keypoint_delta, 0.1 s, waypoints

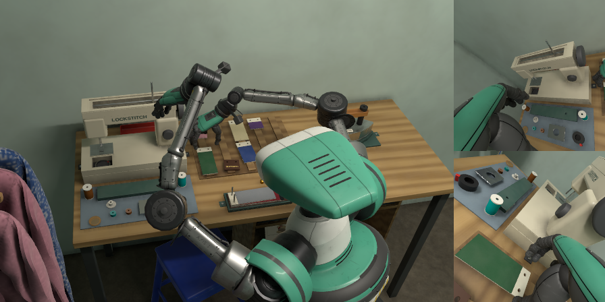R -33 1144 1299, -2 100 2, -97 -2 -26, 65, tips 15 7 124, 24 87 125, 7 87 125, -10 40 66, -22 39 60. L -101 830 1040, 0 100 0, 78 0 -63, 96, tips 15 12 123, 21 -106 124, 4 -106 125, -13 -107 122, -28 -104 102. Base. Camera 1986, 3 67 74, 100 -4 0

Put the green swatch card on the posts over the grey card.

R496502505500500498499500505t500500500i500500500m500500500r500500499l501501499 L500500500500501500500501500 B500500500
